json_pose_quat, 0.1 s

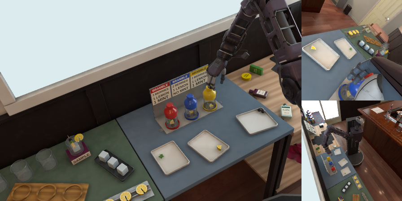R 193 -495 178, 0 -1 -100, 93 36 0, 42, tips 12 12 105, 20 66 105, 5 66 105, -8 34 55, -18 33 50. Base. Camera 628 408 966, -11 -76 -64, -95 27 -14
{"arm": {"position": [0.193, -0.495, 0.178], "rotation": [0.004, 0.568, 0.823, -0.003], "gripper": 0.042, "thumb": [0.012, 0.012, 0.105], "index": [0.020, 0.066, 0.105], "middle": [0.005, 0.066, 0.105], "ring": [-0.008, 0.034, 0.055], "little": [-0.018, 0.033, 0.050]}, "base": [0.000, 0.000, 0.000]}

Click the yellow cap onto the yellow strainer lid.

{"arm": {"position": [0.186, -0.464, 0.182], "rotation": [0.002, 0.567, 0.824, -0.001], "thumb": [0.012, 0.011, 0.105], "index": [0.020, 0.066, 0.106], "middle": [0.005, 0.067, 0.105]}}
